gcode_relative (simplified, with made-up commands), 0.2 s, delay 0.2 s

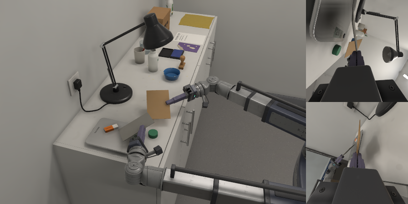R 715 -237 919, 74 66 -16, 14 -39 -91, 1. L 765 -20 935, 21 -97 -10, 45 1 89, 1. Camera 478 756 1725, 24 -75 -62, -95 -30 0

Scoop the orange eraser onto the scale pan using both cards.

T1 G91 G1 X-8.7 Y6.0 Z1.7 A-2.0 B-2.6 C-0.4 S0.0
T2 G91 G1 X-27.6 Y12.9 Z-6.9 A3.6 B-7.7 C-4.5 S0.2
